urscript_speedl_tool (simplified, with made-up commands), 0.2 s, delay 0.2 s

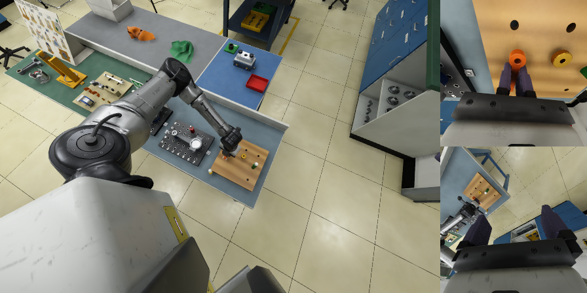R 411 229 35, 0 100 0, 54 0 -84, 94. L 50 760 261, 0 100 0, 81 0 -59, 13. Base. Head 57 69. Camera 794, 0 93 36, 100 0 0

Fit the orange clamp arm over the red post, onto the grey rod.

right: speedl(in_tool([0.000, 0.000, 0.000, 0.00, 0.00, 0.00]), a=5)
right: rq_move(0)
left: speedl(in_tool([-0.037, -0.262, -0.054, 0.00, 0.01, -0.15]), a=5)
left: rq_move(255)
set_base([0.000, 0.000, 0.00])
set_head([0.00, 0.00])
